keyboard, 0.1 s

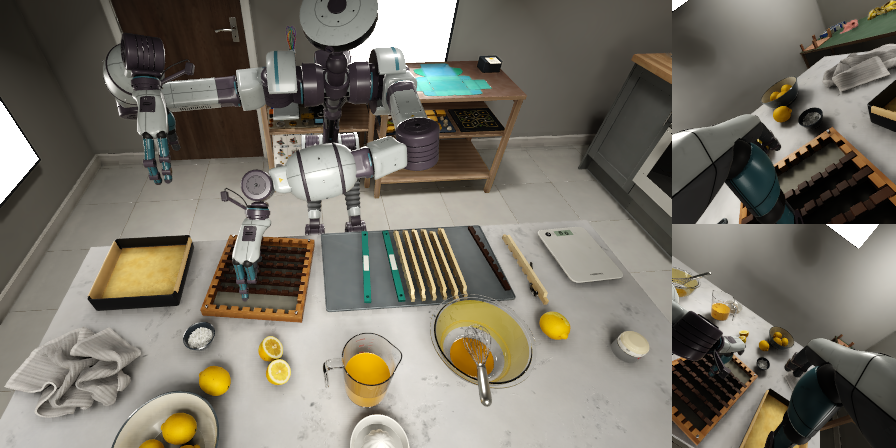R -422 550 802, -1 100 -1, 10 0 -99, 119, tips 21 -14 152, 30 130 154, 6 130 155. L -230 825 646, 0 100 -7, 8 7 99, 84, tips 22 14 152, 22 -126 154, 9 -55 93. Base. Camera 913, 0 70 72, 100 0 0

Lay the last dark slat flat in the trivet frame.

L> d5 w2 q1 x5 thumb -1 -6 2 index -1 6 2
